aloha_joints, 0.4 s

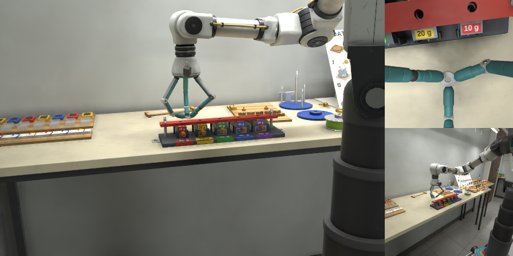R joints 28 53 -38 108 57 -95 41, 501 -359 21, 0 0 -100, 100 -7 0, 17, tips 0 -15 167, 13 7 167, -13 7 167. Torso joints 419. Base. Camera 25 737 342, 37 -89 -27, -92 -38 -3
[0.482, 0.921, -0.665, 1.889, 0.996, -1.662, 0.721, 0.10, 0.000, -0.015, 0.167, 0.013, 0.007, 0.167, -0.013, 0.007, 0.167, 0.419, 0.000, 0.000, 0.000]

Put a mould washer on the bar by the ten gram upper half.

[0.564, 0.811, -0.657, 1.957, 0.990, -1.831, 1.378, 0.01, 0.000, -0.012, 0.165, 0.008, 0.005, 0.165, -0.008, 0.005, 0.165, 0.419, 0.000, 0.000, 0.000]
